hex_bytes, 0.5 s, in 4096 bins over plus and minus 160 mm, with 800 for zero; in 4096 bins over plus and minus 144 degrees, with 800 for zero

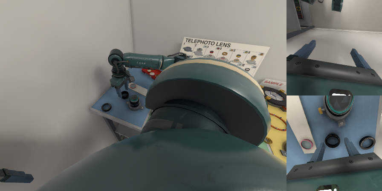R -118 404 407, 0 100 0, -44 0 -90, 60. L -350 345 -39, -1 100 -1, -53 -1 -85, 110. Base. Head -58 47. Camera 1304, 0 73 68, 100 0 0

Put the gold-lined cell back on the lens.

7EB7B8900800800800741800800800800800800000800800800800800
